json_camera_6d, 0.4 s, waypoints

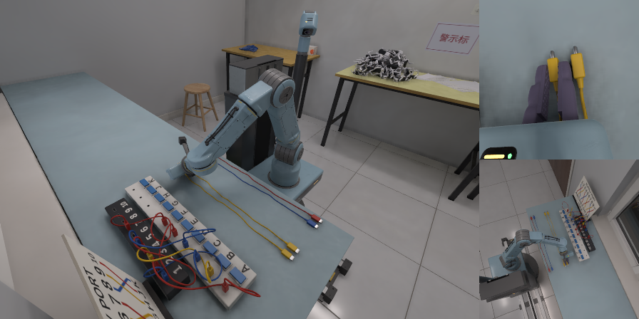R -230 31 848, -58 15 80, 69 -43 58, 11. Base. Camera 555, 2 -80 -60
{"arm": {"position": [-0.230, 0.031, 0.848], "rotation": [-0.429, -0.892, -0.143, 0.692, -0.427, 0.582], "gripper": 0.011}, "base": [0.000, 0.000, 0.000]}

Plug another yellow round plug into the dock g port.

{"arm": {"position": [-0.235, 0.021, 0.849], "rotation": [-0.432, -0.891, -0.139, 0.694, -0.427, 0.579], "gripper": 0.006}, "base": [-0.001, 0.000, 0.000]}
